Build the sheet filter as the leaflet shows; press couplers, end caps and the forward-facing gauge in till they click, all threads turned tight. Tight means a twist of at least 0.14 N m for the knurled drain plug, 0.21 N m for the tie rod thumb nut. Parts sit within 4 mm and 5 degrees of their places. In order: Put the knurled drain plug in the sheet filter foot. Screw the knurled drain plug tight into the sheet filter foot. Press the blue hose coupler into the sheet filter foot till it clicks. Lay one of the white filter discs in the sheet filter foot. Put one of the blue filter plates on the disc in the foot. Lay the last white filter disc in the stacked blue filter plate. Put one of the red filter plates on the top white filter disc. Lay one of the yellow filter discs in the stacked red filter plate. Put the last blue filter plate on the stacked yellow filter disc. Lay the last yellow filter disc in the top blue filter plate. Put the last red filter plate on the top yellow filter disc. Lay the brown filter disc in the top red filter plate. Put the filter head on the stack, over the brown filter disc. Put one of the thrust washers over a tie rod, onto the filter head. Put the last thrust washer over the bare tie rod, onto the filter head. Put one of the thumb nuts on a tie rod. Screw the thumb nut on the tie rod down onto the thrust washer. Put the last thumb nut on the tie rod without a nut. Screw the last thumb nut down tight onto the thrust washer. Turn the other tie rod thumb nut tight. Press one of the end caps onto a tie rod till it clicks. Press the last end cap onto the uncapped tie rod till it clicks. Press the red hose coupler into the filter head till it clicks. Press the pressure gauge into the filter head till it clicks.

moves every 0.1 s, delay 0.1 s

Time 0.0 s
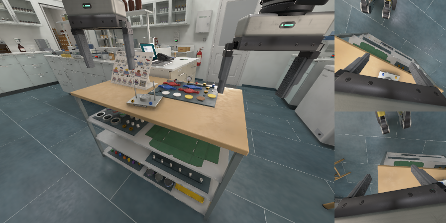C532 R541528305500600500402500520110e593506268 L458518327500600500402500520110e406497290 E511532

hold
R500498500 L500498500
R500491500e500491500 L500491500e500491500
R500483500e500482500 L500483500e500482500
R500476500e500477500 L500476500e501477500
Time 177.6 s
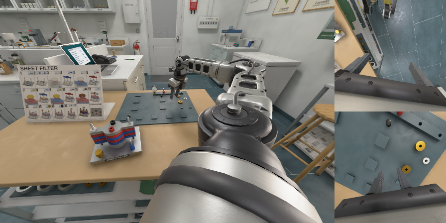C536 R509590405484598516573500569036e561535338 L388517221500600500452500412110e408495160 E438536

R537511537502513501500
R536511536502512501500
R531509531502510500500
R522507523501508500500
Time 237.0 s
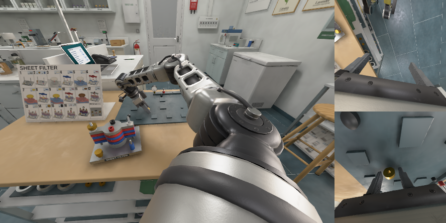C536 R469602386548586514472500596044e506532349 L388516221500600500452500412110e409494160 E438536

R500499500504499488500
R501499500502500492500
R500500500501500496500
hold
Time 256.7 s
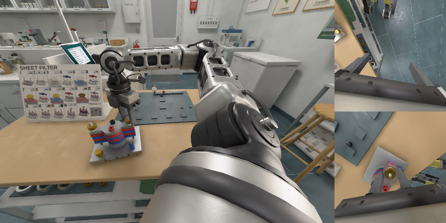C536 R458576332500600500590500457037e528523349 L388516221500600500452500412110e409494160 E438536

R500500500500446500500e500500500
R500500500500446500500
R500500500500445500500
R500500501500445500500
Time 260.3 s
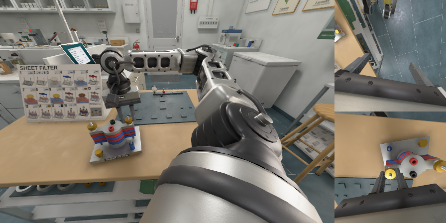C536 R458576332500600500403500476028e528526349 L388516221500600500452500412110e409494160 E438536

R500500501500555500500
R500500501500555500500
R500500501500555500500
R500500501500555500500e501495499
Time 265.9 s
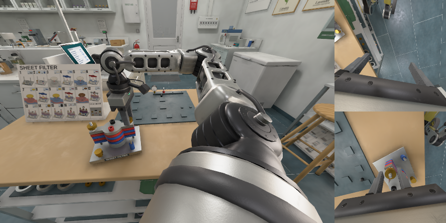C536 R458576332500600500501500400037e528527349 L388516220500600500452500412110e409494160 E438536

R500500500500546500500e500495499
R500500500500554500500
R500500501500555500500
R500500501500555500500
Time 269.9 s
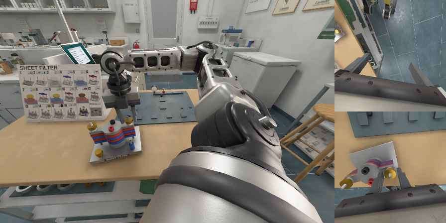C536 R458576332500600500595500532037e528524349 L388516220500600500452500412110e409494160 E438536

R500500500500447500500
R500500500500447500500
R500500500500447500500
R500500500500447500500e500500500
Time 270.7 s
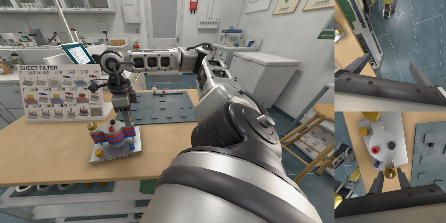C536 R458577332500600500468500595037e528525349 L388516221500600500452500412110e409494160 E438536

R500500500500447500500
R500500500500447500500
R500500500499447500500
R500500500499447500500e500500500
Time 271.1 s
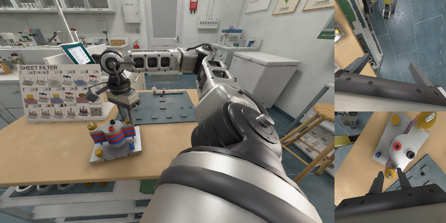C536 R458576332500600500410500544037e528525349 L388516220500600500452500412110e409494160 E438536

R500500500500447500500
R500500500500447500500
R500500500500447500500
R500500500500447500500e500500500
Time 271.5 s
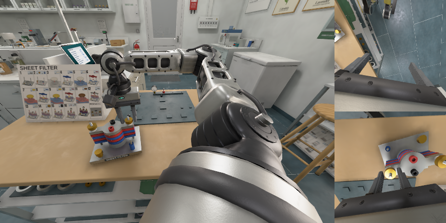C536 R458576332500600500406500467037e528526349 L388516221500600500452500412110e409494160 E438536

R500500500500447500500
R500500500500447500500
R500500500500451500500
R500500500500469500500
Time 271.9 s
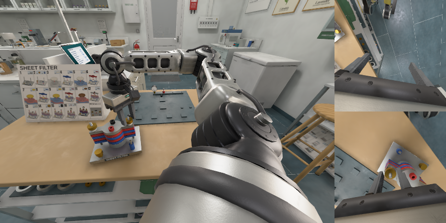C536 R458576332500600500457500410037e528527349 L388516220500600500452500412110e409494160 E438536

hold
hold
R500500500500500500500
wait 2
R500500500500522500463e500495499
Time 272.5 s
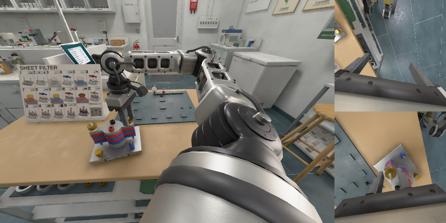C536 R458576332500600500483500401037e528527349 L388516221500600500452500412110e409494160 E438536

R500500500500544500500
R500500501501553500500
R500500501500553500500
R500500501500553500500
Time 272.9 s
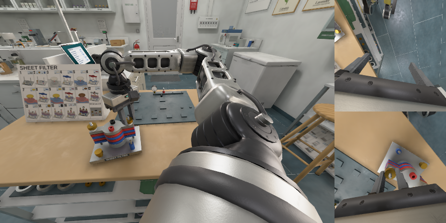C536 R458576332500600500437500422028e528526349 L388516220500600500452500412110e409494160 E438536

R500500501500553500500e499496499
R500500501500553500500
R500500501500551500500
R500500501500539500500
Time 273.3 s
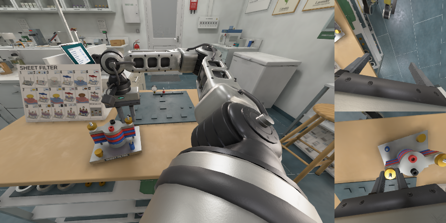C536 R458576332500600500401500489028e528525349 L388516221500600500452500412110e409494160 E438536

R500500501500526500500
R500500501501519500500
R500500501501518500500
R500500501500518500500
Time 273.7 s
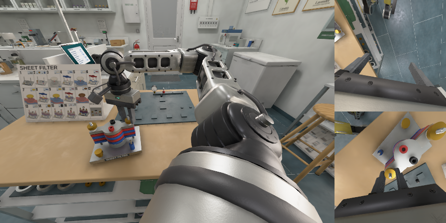C536 R458576332500600500406500534028e528526349 L388516221500600500452500412110e409494160 E438536

R500500501500517500500
R500500501500517500500
R500500501500518500500e500495499
R500500501500518500500
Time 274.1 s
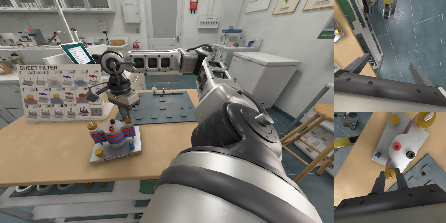C536 R458577332500600500418500557028e528526349 L388516221500600500452500412110e409494160 E438536

R500500501500518499500
R500500501500518499500
R500500501500520500500
R500500501500532500500
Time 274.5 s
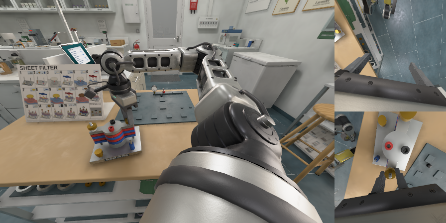C536 R458577332500600500436500577028e528525349 L388516221500600500452500412110e409494160 E438536

R500500501500545500500
R500500501500552500500
R500500501500553499500e500498500
R500500501500553499500
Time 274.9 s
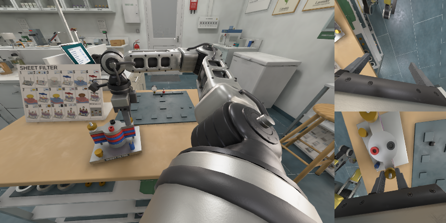C536 R458577332500600500490500600028e528525349 L388516221500600500452500412110e409494160 E438536

R500500501500553500500
R500500501500554500500e500496499
R500500501500554500500
R500500501500553500500
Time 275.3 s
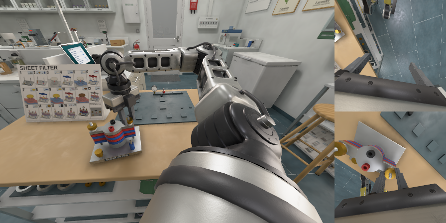C536 R458577332500600500563500577028e528524349 L388516221500600500452500412110e409494160 E438536

R500500501500553500500
R500500501500554499500
R500500500500498500500
hold
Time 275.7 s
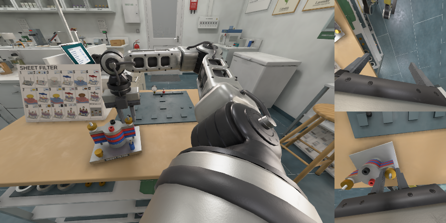C536 R458577332500600500599500510029e528524349 L388516220500600500452500412110e409494160 E438536

hold
hold
hold
R500500499500522500500
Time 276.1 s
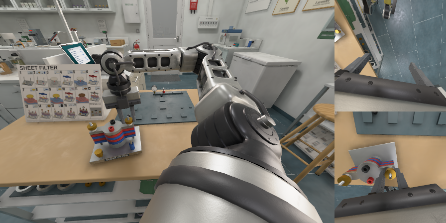C536 R458577332500600500595500532029e528524349 L388516220500600500452500412110e409494160 E438536

R500500499500544500500e500495499
R500500499500552500500
R500500500500550500500
R500500501500532501500
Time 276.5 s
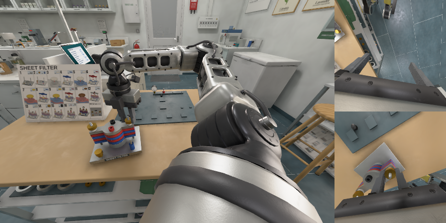C536 R458577332500600500596500473029e528523349 L388516221500600500452500412110e409494160 E438536

hold
R500500500500503500500
hold
R500500500500501500510
hold
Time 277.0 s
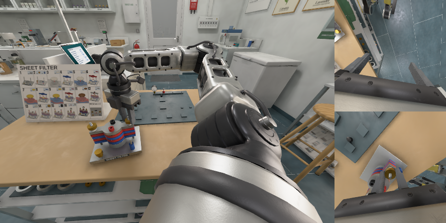C536 R458577332500600500590501456029e529523349 L388516221500600500452500412110e409494160 E438536

hold
hold
R500499500
R499492500500498500500
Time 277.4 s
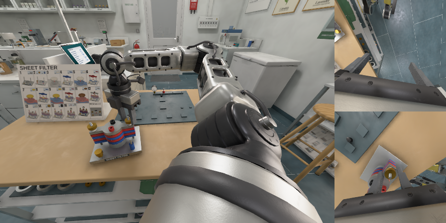C536 R458577332500600500590501456039e529523349 L388516221500600500452500412110e409494160 E438536

R496485499500494500500
R484479495500488500500
R471477492500484500500
R466482490500485500500
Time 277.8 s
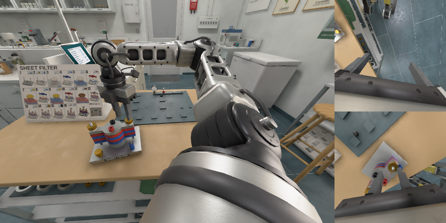C536 R453570331499600500594501467039e525521348 L388516220500600500452500412110e409494160 E438536

R468490490500487500500
R473495492500489500500e472488494
R475497493500490500500
R470499492500488500500
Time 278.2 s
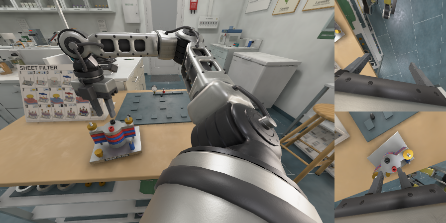C536 R440565327500600500599500485039e511515347 L388516221500600500452500412110e409494160 E438536

R464502490500486500500
R471507492500488500500
R483510495500491501500
R493507498
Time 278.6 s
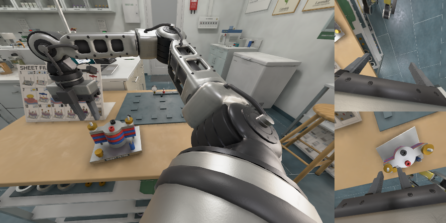C536 R428567324501600500600499503039e498513343 L388516221500600500452500412110e409494160 E438536

hold
R500500500500500500500
hold
R500502501
R500509501
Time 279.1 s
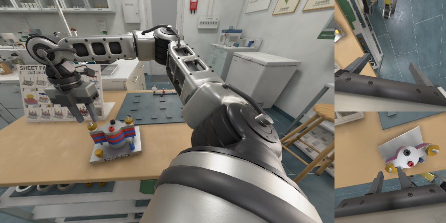C536 R427568323500600500600500506039e496514343 L388516221500600500452500412110e409494160 E438536

R500516500
R500519500
R500517500
R501510500
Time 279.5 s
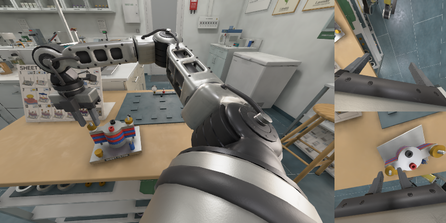C536 R427574323500600500600500506039e496516344 L388516221500600500452500412110e409494160 E438536

hold
hold
hold
R499500500500478500497
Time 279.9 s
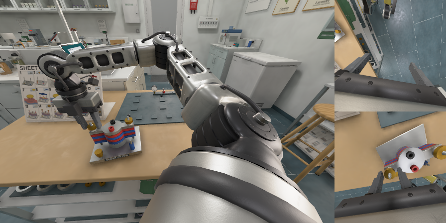C536 R427577323500600500600500506039e496517344 L388516221500600500452500412110e409494160 E438536

R499500500500456500500e499502500
R500500500500448500500
R500500500500448500500
R501500500500447500500
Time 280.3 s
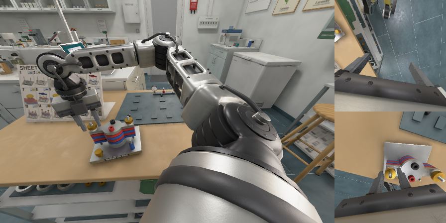C536 R427576323500600500579500562036e496518344 L388516220500600500452500412110e409494160 E438536

R500500500500447500500
R500500500500447500500e501502501
R500500500500447500500
R500500500500447500500
